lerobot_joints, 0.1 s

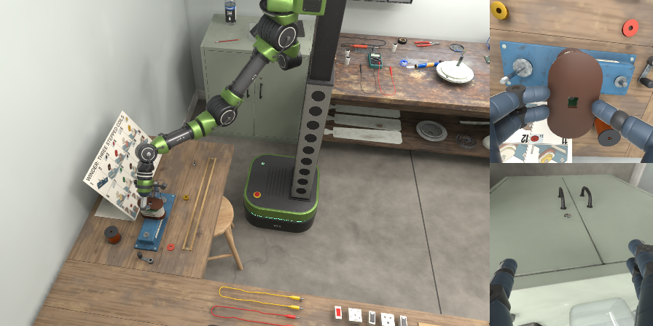R joints 53 -16 110 -38 -94 -52, 216 -530 849, 17 -37 -91, 98 12 13, 126, tips 0 -75 146, 12 74 147, -12 74 147. L joints 44 39 50 -34 -62 -123, 519 723 920, 0 4 -100, -3 100 4, 43, tips 0 30 129, 12 -30 131, -12 -30 130. Torso joints 708. Base. Camera -21 1511 2175, 12 -64 -76, -99 -17 -1
{"right_j1.pos": 52.8, "right_j2.pos": -16.2, "right_j3.pos": 109.6, "right_j4.pos": -38.2, "right_j5.pos": -93.8, "right_j6.pos": -52.4, "right_grip.pos": 100, "right_thumb_x.pos": 0.0, "right_thumb_y.pos": -74.9, "right_thumb_z.pos": 145.6, "right_index_x.pos": 11.5, "right_index_y.pos": 73.7, "right_index_z.pos": 146.7, "right_middle_x.pos": -11.5, "right_middle_y.pos": 73.7, "right_middle_z.pos": 146.7, "left_j1.pos": 43.8, "left_j2.pos": 39.1, "left_j3.pos": 50.2, "left_j4.pos": -34.3, "left_j5.pos": -62.2, "left_j6.pos": -123.0, "left_grip.pos": 34, "left_thumb_x.pos": 0.0, "left_thumb_y.pos": 29.9, "left_thumb_z.pos": 129.1, "left_index_x.pos": 11.5, "left_index_y.pos": -30.1, "left_index_z.pos": 130.6, "left_middle_x.pos": -11.5, "left_middle_y.pos": -30.4, "left_middle_z.pos": 130.3, "t1.pos": 707.8, "forward.pos": 0.0, "left.pos": 0.0, "turn_left.pos": 0.0}

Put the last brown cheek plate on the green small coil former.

{"right_j1.pos": 52.8, "right_j2.pos": -16.2, "right_j3.pos": 109.6, "right_j4.pos": -38.2, "right_j5.pos": -93.8, "right_j6.pos": -52.4, "right_grip.pos": 100, "right_thumb_x.pos": 0.0, "right_thumb_y.pos": -74.8, "right_thumb_z.pos": 145.6, "right_index_x.pos": 11.5, "right_index_y.pos": 73.6, "right_index_z.pos": 146.8, "right_middle_x.pos": -11.5, "right_middle_y.pos": 73.6, "right_middle_z.pos": 146.7, "left_j1.pos": 44.0, "left_j2.pos": 40.2, "left_j3.pos": 47.8, "left_j4.pos": -33.3, "left_j5.pos": -61.4, "left_j6.pos": -123.4, "left_grip.pos": 22, "left_thumb_x.pos": 0.0, "left_thumb_y.pos": 18.4, "left_thumb_z.pos": 124.2, "left_index_x.pos": 11.5, "left_index_y.pos": -20.0, "left_index_z.pos": 127.5, "left_middle_x.pos": -11.5, "left_middle_y.pos": -23.3, "left_middle_z.pos": 127.6, "t1.pos": 707.8, "forward.pos": 0.1, "left.pos": 0.0, "turn_left.pos": 0.0}
